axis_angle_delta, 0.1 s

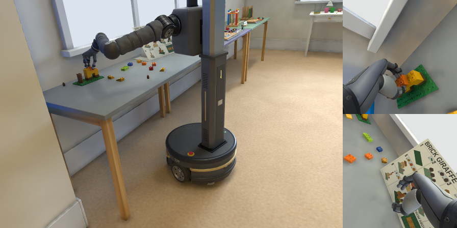R 557 -204 902, 0 0 -100, 70 71 0, 46, tips 15 16 124, 23 77 126, 6 77 125, -10 40 66, -21 40 59. L 538 495 844, -3 27 -96, -97 -26 -4, 26, tips 13 -26 124, 24 -66 125, 6 -67 124, -11 -43 55, -22 -42 51. Base. Camera -1044 1208 1266, 67 -60 -44, -69 -72 -6

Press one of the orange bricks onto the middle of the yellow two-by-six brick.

right position: 0.0 0.0 0.1; thumb: 0.0 0.0 0.0; index: 0.0 0.0 0.0; middle: 0.0 0.0 0.0; ring: 0.0 0.0 0.0; little: 0.0 0.0 0.0
left position: 0.1 -0.1 0.2; rotation: -0.11 0.32 -0.94 0.2; gripper: 2.9; thumb: 0.0 0.2 0.0; index: 0.0 -0.2 0.0; middle: 0.0 -0.2 0.0; ring: 0.0 0.0 0.0; little: 0.0 0.0 0.0
base: 0.0 0.0 0.0
